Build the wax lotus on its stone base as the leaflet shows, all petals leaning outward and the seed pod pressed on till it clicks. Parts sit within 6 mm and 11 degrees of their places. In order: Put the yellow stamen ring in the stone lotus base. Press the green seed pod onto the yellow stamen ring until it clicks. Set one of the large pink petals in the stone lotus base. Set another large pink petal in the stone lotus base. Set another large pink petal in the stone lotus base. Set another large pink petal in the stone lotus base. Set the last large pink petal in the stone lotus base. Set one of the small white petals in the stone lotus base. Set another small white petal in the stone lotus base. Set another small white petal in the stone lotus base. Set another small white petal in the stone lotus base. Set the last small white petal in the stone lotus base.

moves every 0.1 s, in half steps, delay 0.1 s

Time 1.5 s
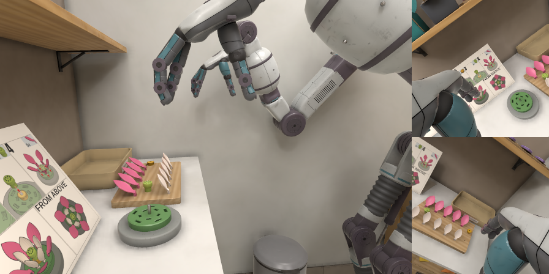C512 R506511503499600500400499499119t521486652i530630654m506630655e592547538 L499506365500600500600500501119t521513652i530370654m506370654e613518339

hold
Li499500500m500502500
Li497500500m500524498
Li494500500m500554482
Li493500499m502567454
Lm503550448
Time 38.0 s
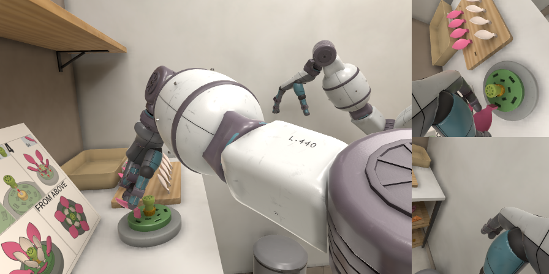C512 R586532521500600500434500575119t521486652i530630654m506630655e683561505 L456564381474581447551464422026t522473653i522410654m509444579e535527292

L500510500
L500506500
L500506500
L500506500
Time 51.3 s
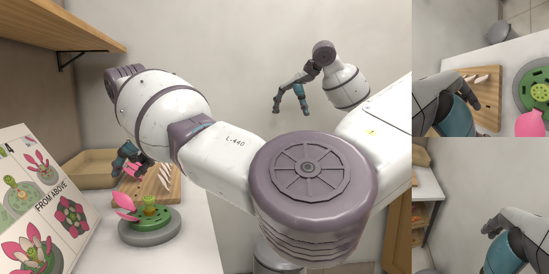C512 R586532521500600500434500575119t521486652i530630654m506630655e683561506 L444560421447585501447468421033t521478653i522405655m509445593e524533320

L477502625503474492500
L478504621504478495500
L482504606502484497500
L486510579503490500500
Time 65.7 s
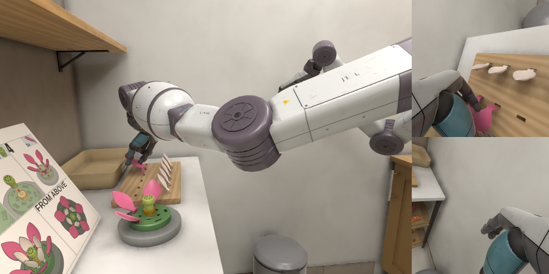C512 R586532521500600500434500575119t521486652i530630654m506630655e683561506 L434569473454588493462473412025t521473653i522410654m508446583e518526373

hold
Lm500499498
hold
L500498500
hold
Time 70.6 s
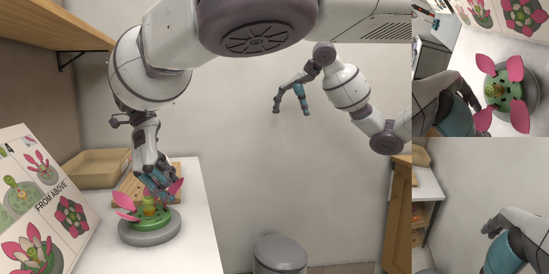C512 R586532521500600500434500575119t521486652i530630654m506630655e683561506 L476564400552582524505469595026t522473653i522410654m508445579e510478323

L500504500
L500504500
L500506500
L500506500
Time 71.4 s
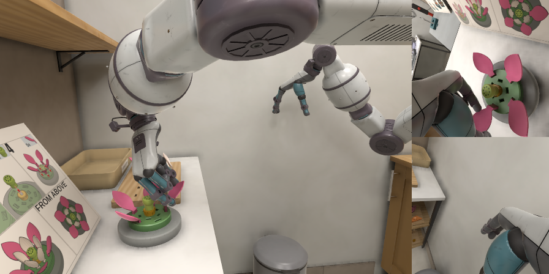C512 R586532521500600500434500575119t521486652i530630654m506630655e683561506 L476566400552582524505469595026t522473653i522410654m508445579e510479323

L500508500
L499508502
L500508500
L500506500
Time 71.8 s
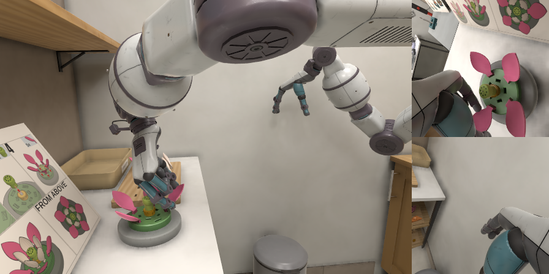C512 R586532521500600500434500575119t521486652i530630654m506630655e683561506 L476569400552582524505469595026t522473653i522410654m508445579e510479323

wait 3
Lt500494499i501506499
Lt500499500i500501500
Lt500501500i500499500
hold
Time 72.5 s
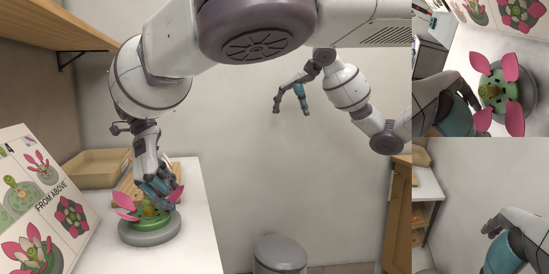C512 R586532521500600500434500575119t521486652i530630654m506630655e683561506 L476569400552582524505469595027t522474653i522409655m508445579e510480323

Lt500501500i500499500
Lt500501500i500499500
Lt500503500i500497500
Li500498500
Lm500501503
Lt500502500m500500507
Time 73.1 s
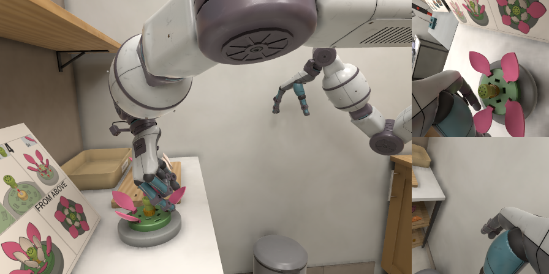C512 R586532521500600500434500575119t521486652i530630654m506630655e683561506 L476569400552582524505469595031t522477653i522405655m508445579e510480323

Lm500501510
Lm500501509
Lm500500507
hold
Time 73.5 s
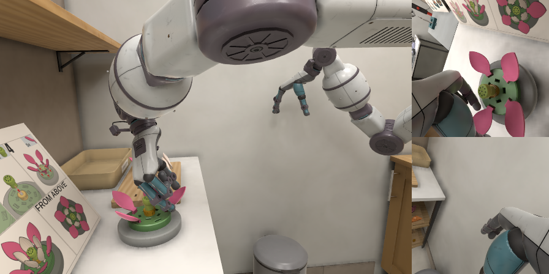C512 R586532521500600500434500575119t521486652i530630654m506630655e683561506 L476569400552582524505469595032t521479653i522405655m508446588e510480323

Lm500499502
L499482502m500500501
L497452508m500500501
L489430529500512500500
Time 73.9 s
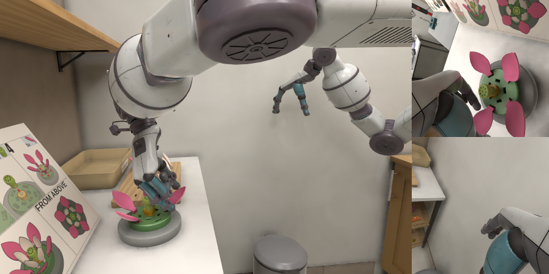C512 R586532521500600500434500575119t521486652i530630654m506630655e683561506 L476568400552582524505469595033t521479653i522405655m508446592e510479323

L474426558499534502500e486470567
L465444581495556504500e484466600
L461470590494570505500
L464494590495574506500
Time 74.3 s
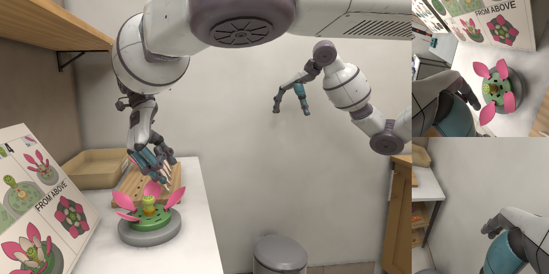C512 R586532521500600500434499575119t521486652i530630654m506630655e683561506 L471553410555583511527470591033t521479653i522405655m508446593e508474335

L468506581497576508500
L471508573500576510500e500482567
L475508568500576510500
L477506568502576511500
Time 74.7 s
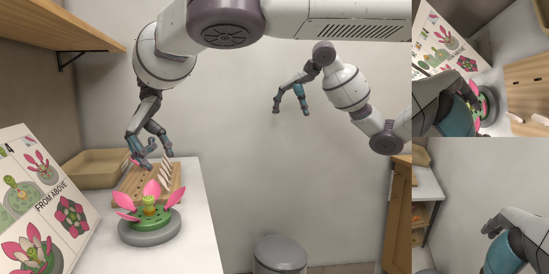C512 R586532521500600500434500575119t521486652i530630654m506630655e683561506 L463553427548585479573474563033t521479653i522405655m508446593e507471355

L479508566503578510500
L478508563503578510500e501492508
L479508559506576509500e501490496
L480508557507576508500e499494487
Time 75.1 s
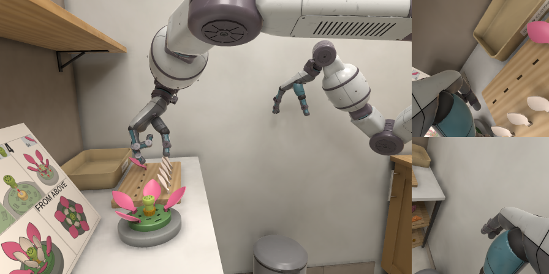C512 R586532521500600500434500575119t521486652i530630654m506630655e683561506 L457554440524587457597479512033t521479653i522405655m508446593e507469361

L480510557508576506500e499498477
L480510557508576506500e498506476
L478508556509576504500e497510473
L476508557510578503500e499508472
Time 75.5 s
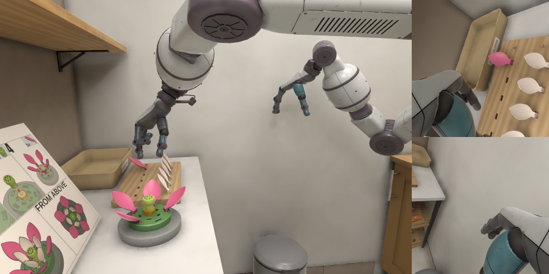C512 R586532521500600500434500575119t521486652i530630654m506630655e683561506 L451556453495589455589483457033t521479653i522405655m508446593e507469359

L473510557512578501500e499512474
L474510558512572501500e499516484
L473510557510566500500e499518502
L471508556510562500500e499514514
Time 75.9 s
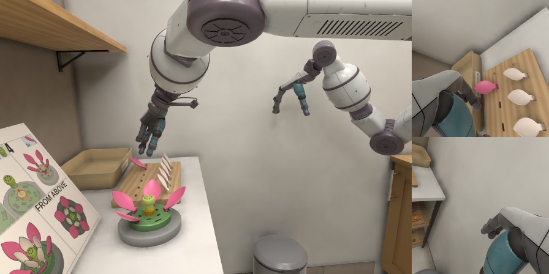C512 R586532521500600500434500575119t521486652i530630654m506630655e683561506 L444558468471591472546488412033t521479653i522405655m508446593e507472357

L471508556508556499500e501520526
L471508553507548498500e502532538
L471510553507544498500e503544547
L473512550506532499500
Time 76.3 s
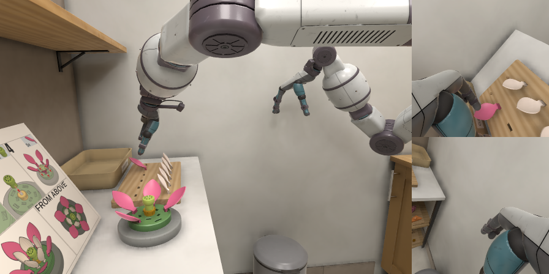C512 R586532521500600500434500575119t521486652i530630654m506630655e683561506 L439559479465593487512491401033t521479653i522405655m508446593e507475362

L478520541504518501500
L487512525
L495504506502502501500
hold
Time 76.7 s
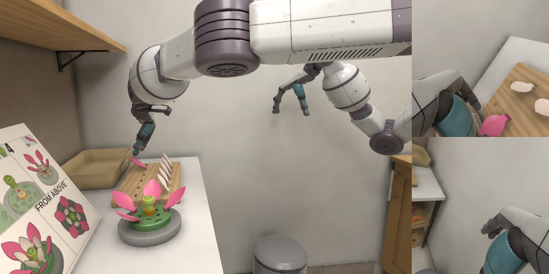C512 R586532521500600500434500575119t521486652i530630654m506630655e683561506 L434562488464593495496493400033t521479653i522405655m508446593e508483372

L501500498
hold
hold
hold
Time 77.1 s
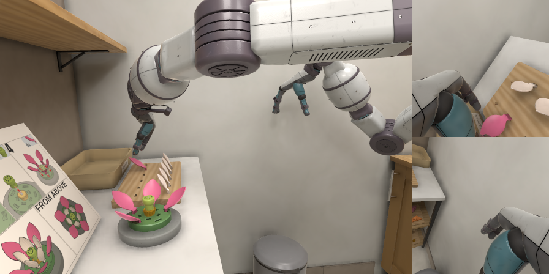C512 R586532521500600500434499575119t521486652i530630654m506630655e683561505 L434562488463593496496494400033t521479653i522405655m508446593e508483372

L502502501
hold
hold
hold
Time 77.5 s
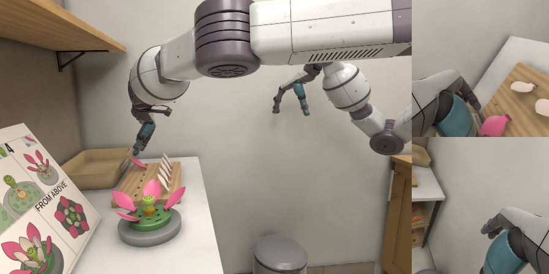C512 R586532521500600500434500575119t521486652i530630654m506630655e683561505 L434562488463593496496494400033t521479653i522405655m508446593e508483372

L498526499502502501500
L497552500
L493560500502502501500
L488546499e503522512
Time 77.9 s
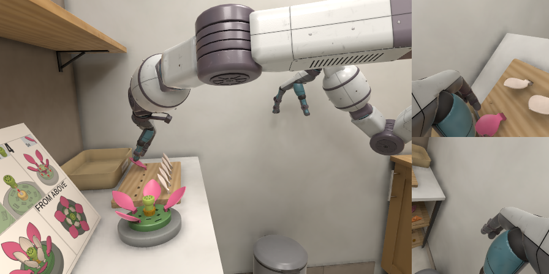C512 R586532521500600500434500575119t521486652i530630654m506630655e683561505 L434571488463593497494495400033t521479653i522405655m508446593e509489373

L491526498
hold
hold
L501500498
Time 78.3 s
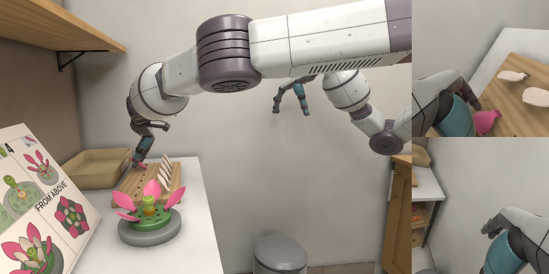C512 R586532521500600500434500575119t521486652i530630654m506630655e683561506 L432574488463593497494495400033t521479653i522405655m508446593e509490374

hold
hold
L498500499
hold
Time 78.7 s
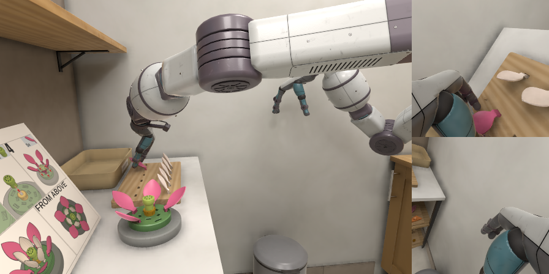C512 R586532521500600500434500575119t521486652i530630654m506630655e683561506 L432574488463593497494495400033t521479653i522405655m508446593e509490374

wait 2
Lt500497500i500503500
Lt500495500i500505500
hold
Lt500496500i501505500
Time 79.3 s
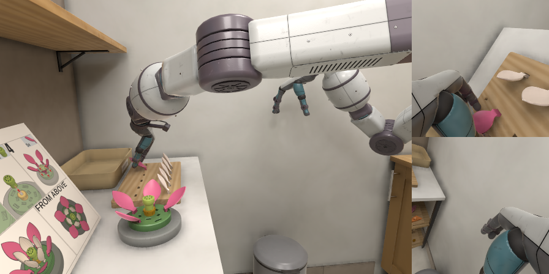C512 R586532521500600500434500575119t521486652i530630654m506630655e683561506 L432574488463593497494495400030t521477653i522407655m508446593e509490374

Lt500496500i501505500
Lt500501500i500501500
Lt500496499i500504499m500500499
Lt501492498i501509498m500501496
Lt501489498i501511498
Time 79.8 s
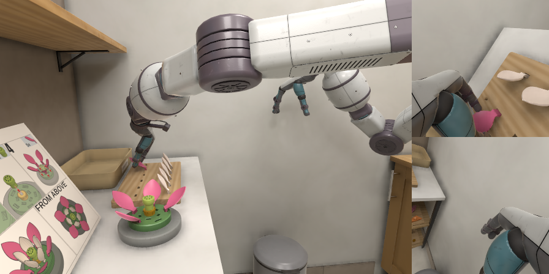C512 R586532521500600500434500575119t521486652i530630654m506630655e683561506 L432574488463593497494495400026t522474653i522411655m509446592e509490374

Lm500500496
L500496500t500489498i501511498m500500496
L500488500m500500496
L497480500m500500496
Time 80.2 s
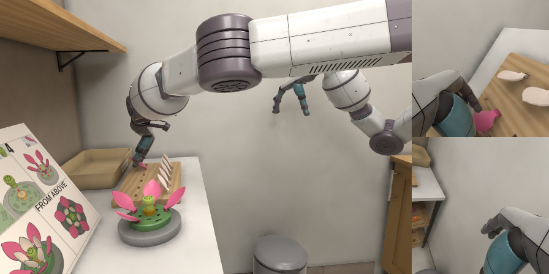C512 R586532521500600500434500575119t521486652i530630654m506630655e683561506 L432573488463593497494495400024t521473653i522412654m509446586e509490374

L498476499
L498480499t501489498m500500496
hold
Lm500500497
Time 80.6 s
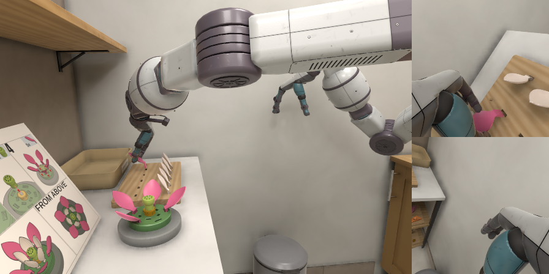C512 R586532521499600500434500575119t521486652i530630654m506630655e683561506 L432569488463593497494495400024t521473653i522412654m509446582e509488373

Lm500499498
hold
L505492486500496500500
L517480460500490500500m500499499
L526472437500482500500e488446422
